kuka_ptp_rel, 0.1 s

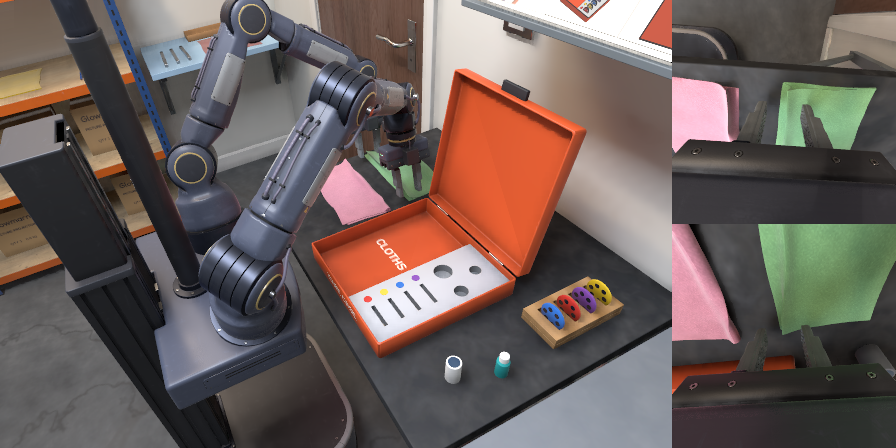R joints -30 59 0 69 -30 73 137, 522 8 32, 0 -24 -97, 100 -4 0, 40. L joints -10 39 -16 87 -5 55 -92, 525 220 31, 0 -10 -99, 100 -2 0, 40. Torso joints 422. Base. Camera 28 -776 725, 26 71 -65, 90 -43 -10

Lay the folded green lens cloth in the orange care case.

R: PTP_REL {A1 0.17, A2 0.48, A3 -0.12, A4 0.11, A5 -0.10, A6 -0.63, A7 0.10}
L: PTP_REL {A1 -0.39, A2 0.68, A3 -0.91, A4 0.13, A5 0.86, A6 -0.74, A7 -0.67}
